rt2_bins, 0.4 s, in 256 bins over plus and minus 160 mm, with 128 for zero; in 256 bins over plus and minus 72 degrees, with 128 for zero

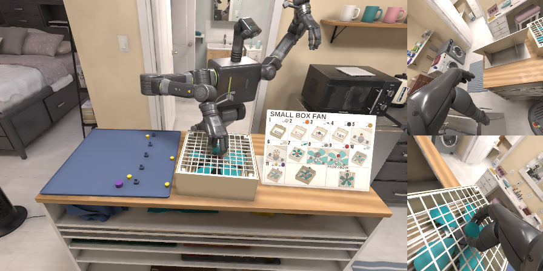R 520 -342 126, 0 0 -100, 100 3 0, 33, tips 15 22 124, 24 70 125, 6 70 125, -10 43 56, -22 42 51. L 262 238 442, 0 0 -100, -100 0 0, 96, tips 15 12 123, 21 -106 124, 4 -106 125, -13 -107 122, -28 -104 102. Base. Camera 1130 -682 640, -76 34 -55, 39 92 3

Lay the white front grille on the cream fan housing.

0 128 128 131 128 128 128 154 125 101 136 129 142 131 128 142 133 128 128 128 128 128 128 128 128 128 128 128 128 0 128 128 128 128 128 128 128 128 128 128 128 128 128 128 128 128 128 128
